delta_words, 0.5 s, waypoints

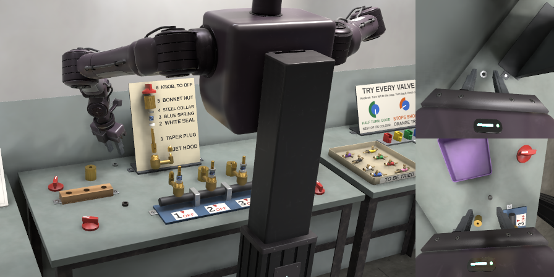R 254 740 1771, 0 100 0, 34 0 -94, 54. L -267 836 1791, 21 91 35, 86 0 -51, 37. Base. Camera 896, 2 40 92, 100 -6 0

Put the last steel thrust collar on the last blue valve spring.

R right 0 L down 44 away 1 B500500500
